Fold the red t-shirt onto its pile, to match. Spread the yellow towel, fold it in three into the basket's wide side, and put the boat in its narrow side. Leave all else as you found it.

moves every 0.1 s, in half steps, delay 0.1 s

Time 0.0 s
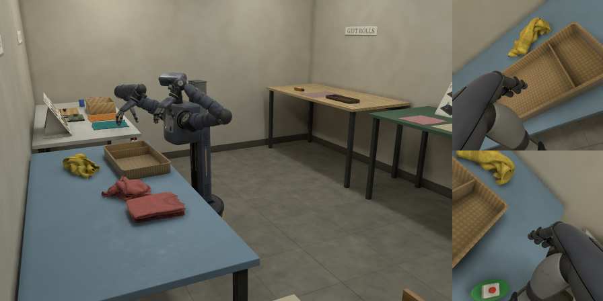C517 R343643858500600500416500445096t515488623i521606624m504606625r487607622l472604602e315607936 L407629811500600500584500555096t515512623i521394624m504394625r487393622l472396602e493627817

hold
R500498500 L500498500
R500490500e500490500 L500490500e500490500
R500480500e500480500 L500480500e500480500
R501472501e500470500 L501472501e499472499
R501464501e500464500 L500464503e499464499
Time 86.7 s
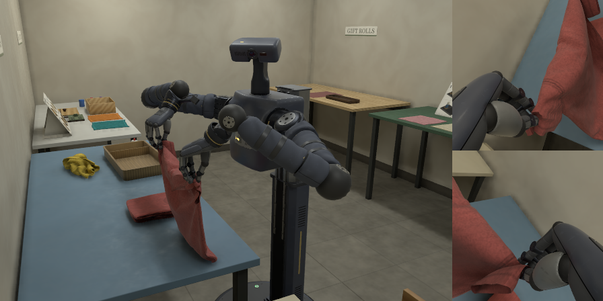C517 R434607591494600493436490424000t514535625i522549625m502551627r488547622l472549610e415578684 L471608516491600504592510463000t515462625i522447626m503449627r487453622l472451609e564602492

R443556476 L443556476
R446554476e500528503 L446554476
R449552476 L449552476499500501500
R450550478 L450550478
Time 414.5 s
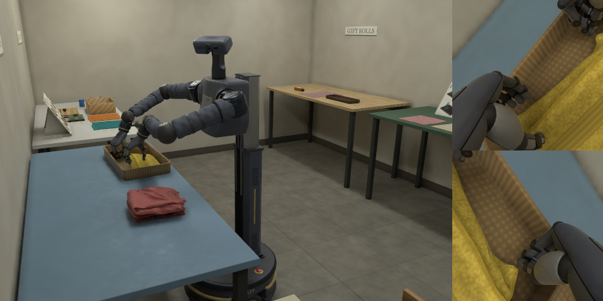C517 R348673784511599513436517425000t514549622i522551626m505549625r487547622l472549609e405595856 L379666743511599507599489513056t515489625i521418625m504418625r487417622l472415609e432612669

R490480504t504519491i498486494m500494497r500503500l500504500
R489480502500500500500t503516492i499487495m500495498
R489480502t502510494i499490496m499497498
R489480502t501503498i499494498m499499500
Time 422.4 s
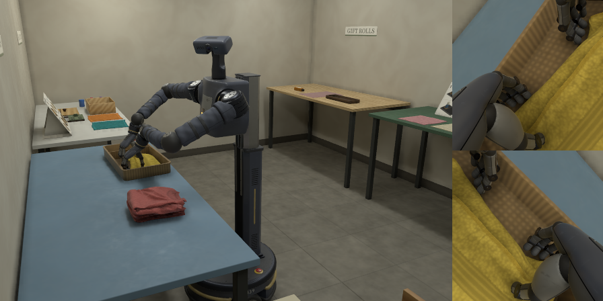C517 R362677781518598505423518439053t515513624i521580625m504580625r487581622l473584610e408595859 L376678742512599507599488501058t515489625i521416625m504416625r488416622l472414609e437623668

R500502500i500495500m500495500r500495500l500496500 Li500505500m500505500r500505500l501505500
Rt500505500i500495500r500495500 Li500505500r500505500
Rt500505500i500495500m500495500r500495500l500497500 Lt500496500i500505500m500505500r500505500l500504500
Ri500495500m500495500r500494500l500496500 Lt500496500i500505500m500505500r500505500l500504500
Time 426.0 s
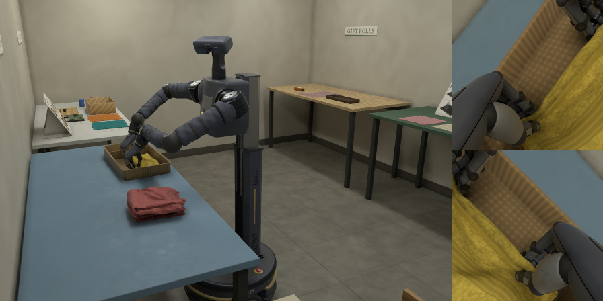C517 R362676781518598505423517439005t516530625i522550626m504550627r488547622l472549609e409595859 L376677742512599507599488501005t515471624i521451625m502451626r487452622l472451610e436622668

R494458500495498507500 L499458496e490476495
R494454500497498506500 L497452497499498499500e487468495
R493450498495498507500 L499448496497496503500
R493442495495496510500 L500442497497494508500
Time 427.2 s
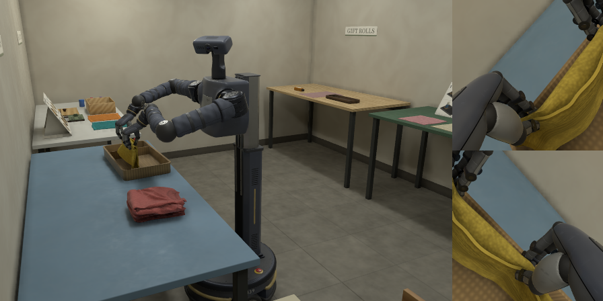C517 R355645777495599491428490431005t516531625i522551626m504551627r488547622l472549609e417588866 L373645739490599502599510511004t515469624i522450626m502450626r487452622l472451610e432608665

R489472494491496508500 L493474495497496511500
R494488497 L497488497
R497498500
hold
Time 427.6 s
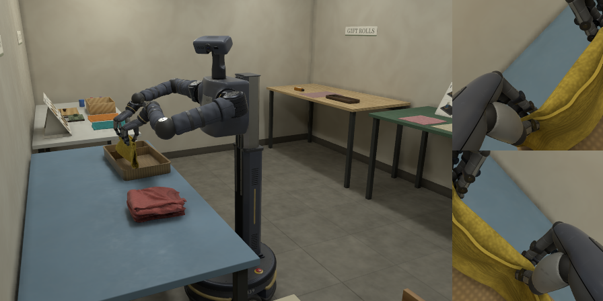C517 R353641776492599487430485430004t516532625i522551626m504551627r488547622l472549609e418588866 L372642738485599500598515513004t515469624i522450626m502450627r487452622l472451610e431606665

hold
hold
hold
L500500500
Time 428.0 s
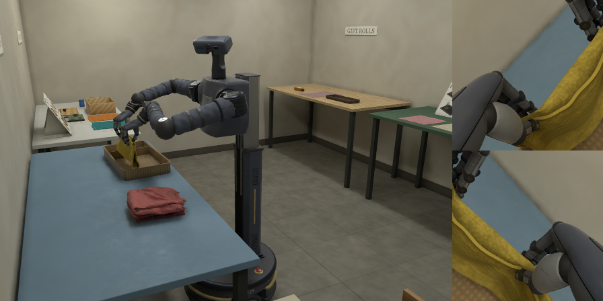C517 R353641776492599487430485430004t516532625i522551626m504551627r488547622l472549609e418588866 L372642738485599501598515513004t515469624i522450626m502450627r487452622l472451610e431606665

hold
hold
L501500499501500501500
hold
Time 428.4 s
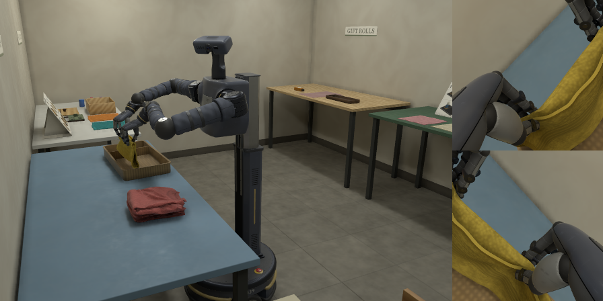C517 R353641776492599487430485430004t516532625i522551626m504551627r488547622l472549609e418588866 L372642738485599501598515513004t515469624i522450626m502450627r487452622l472451610e431606664

hold
hold
hold
hold
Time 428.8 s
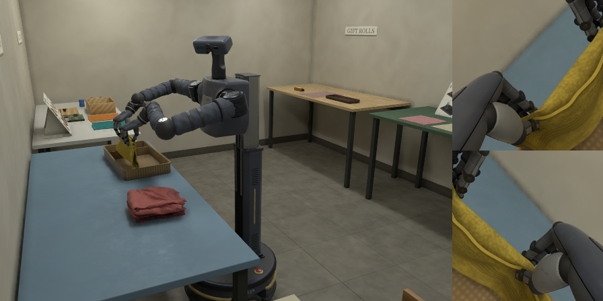C517 R353641776492599487430485430005t516532625i522552626m504551627r488547622l472549609e418588866 L372642738485599501598515513004t515469624i522450626m502450627r487452622l472451610e431606664

hold
hold
hold
Lm503514492
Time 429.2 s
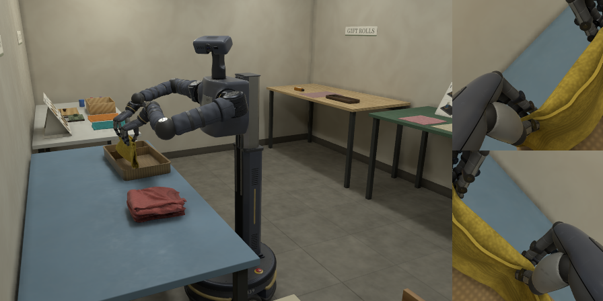C517 R353641776492599487430485430005t516532625i522552626m504551627r488547622l472549609e418588866 L372642738485599501598515513004t515469624i522450626m502450627r487452622l472451610e431606664

hold
hold
hold
hold
hold
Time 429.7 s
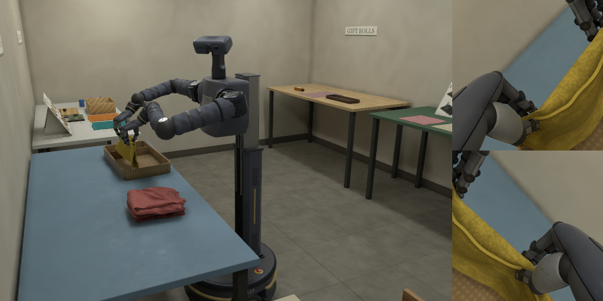C517 R353641776492599487430485430005t516532625i522552626m504551627r488547622l472549609e418588866 L372642738485599501598515513004t515469624i522450626m503450627r487452622l472451610e431606664

hold
hold
R495504494491500508500 L497504494498500510500
R491508490484498518500 L495508486496498522500
R491510487482498519500 L495510483497498527500
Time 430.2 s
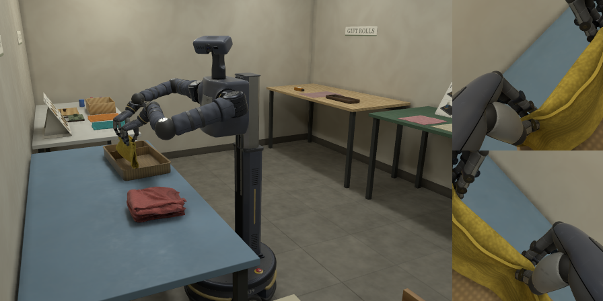C517 R352642775488598483431479431004t516532625i522552626m504551627r488547622l472549609e419588866 L371642737479598500597520513004t515469624i522449626m503450627r487452622l472451610e432607663

R489512485481498517500i496474487 L494512484497498527500
R489512485479498519500 L494512484497498527500
R491512487482498519500 L495514486496498525500
R496522493487498512500 L500520492498498518500e506512495
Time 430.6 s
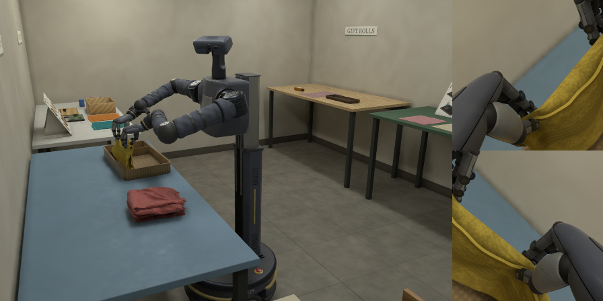C517 R349644772474592470436460434004t516533624i522553626m504551628r488547622l472549609e419589867 L369645734460592498591540513004t515468624i522449626m503449627r487451622l472451610e435611660

R503530500491498508500 L506528500499498511500
R504532504494498505500 L506532503498498507500
R507530505496498504500 L508532506500498506500
R517524509 L518526511
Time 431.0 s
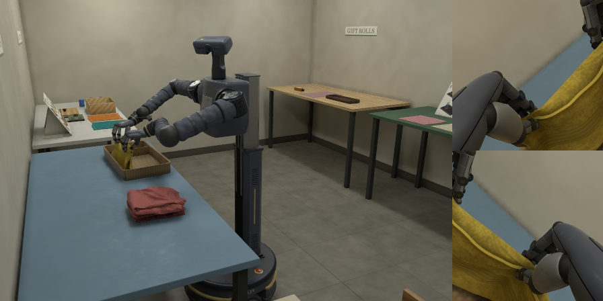C517 R349651771470588464440453436004t516533624i522553626m504551628r488547622l472549609e419590866 L369651734453588496587547514004t515468624i522449626m503449627r487451622l472451610e436615661

R528518515499500501500 L528520513499500501500
R532516517 L533516516e501510510
R533516516 L535518517500500500500e501510510
R532520517503500497500 L532522517502500496500
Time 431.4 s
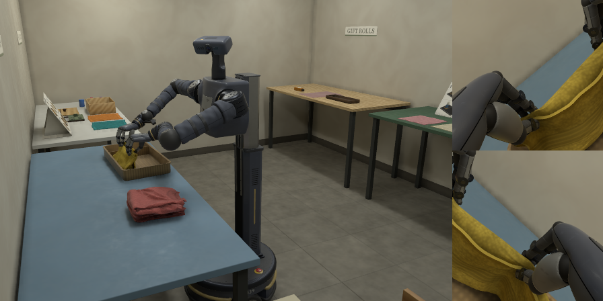C517 R355655774469588463440452436004t516533624i522553626m504552628r488547622l472549609e422588868 L375655737452588496587548514004t515468624i522449626m503449627r487451622l472451610e436618663

R530526516506500495500 L532526517500500492500
R530528516507500493500 L532528517502500490500
R532526517507500493500 L532528517502500490500
R528526515507500493500 L528528515502500490500
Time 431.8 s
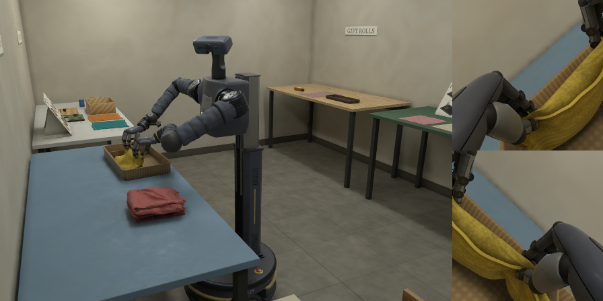C517 R362661778473590467438457434004t516533624i522553626m504551628r488547622l472549609e425586869 L382661741457590497589543514004t515468624i522449626m503449627r487451622l472451610e438623666

R523526514507500493500 L523526514502500490500
R522526512507500493500 L522526512502500490500e502510511
R524526511506500495500 L522526512500500492500e501508510
R521524511506500495500 L519524509500500492500
